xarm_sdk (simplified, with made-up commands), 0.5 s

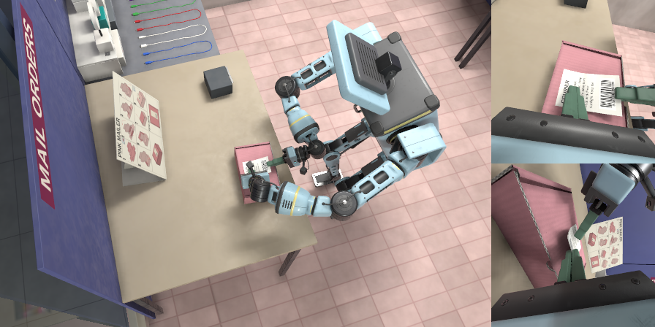R 543 50 100, 93 -11 -34, 34 -4 94, 0. L 629 55 93, -7 -71 -70, -99 11 -1, 0. Base. Camera 901 709 1682, -15 -40 -91, -95 30 3
right.set_servo_cartesian([542.5, 49.7, 100.0, 109.8, 0.1, 83.4])
right.set_gripper_position(1)
left.set_servo_cartesian([629.2, 55.0, 92.6, -179.3, -45.8, -96.8])
left.set_gripper_position(0)
base.move(0.0, 0.0, 0.0)

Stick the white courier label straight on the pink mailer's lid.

right.set_servo_cartesian([533.4, 50.8, 105.7, 109.8, 0.0, 83.4])
right.set_gripper_position(109)
left.set_servo_cartesian([628.5, 55.6, 86.4, -179.8, -45.3, -96.5])
base.move(0.1, 0.0, 0.0)
